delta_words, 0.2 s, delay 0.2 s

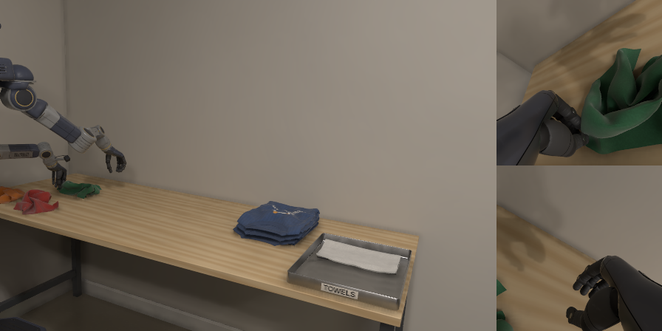R -693 479 2181, 0 100 0, 61 0 80, 27, tips 15 26 124, 21 68 126, 4 68 126, -13 68 121, -28 70 109. L -971 574 2157, -1 100 0, -9 0 -100, 0, tips 15 -40 125, 21 -52 126, 4 -51 125, -13 -47 122, -27 -49 110. Base. Camera 607, 1 19 98, 100 -5 0

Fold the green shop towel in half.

R right 0 open 1t499500500i500500500m500500500r500500500l500501500 L left 8 up 9 away 4 cw 12t502486495i499510497m500502499r500499500l500500500
